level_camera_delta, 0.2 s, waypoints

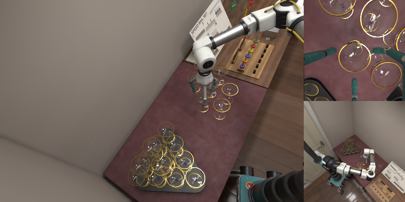R 105 924 586, 0 100 0, 84 0 -55, 95, tips 0 -54 200, 46 27 200, -47 27 200. Base. Camera 1069, -17 83 53, 98 20 0

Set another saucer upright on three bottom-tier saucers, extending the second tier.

R500520500499502500503t500498500i502501500m498501500 B500500500
